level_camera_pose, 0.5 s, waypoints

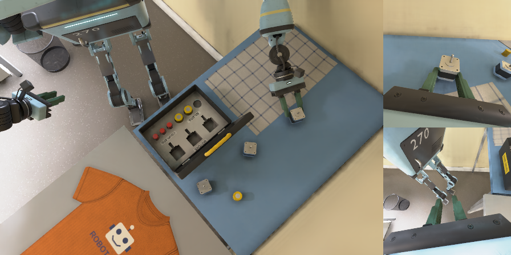R -508 845 409, 35 72 60, 87 -1 -50, 25. L 299 992 392, 27 45 -85, -95 0 -30, 42. Base. Camera 1829, -7 94 32, 100 7 0
R373711352535572560587499450025 L575748348527545415405500470042 B500500500

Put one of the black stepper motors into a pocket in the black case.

L574743348527545415405500470032
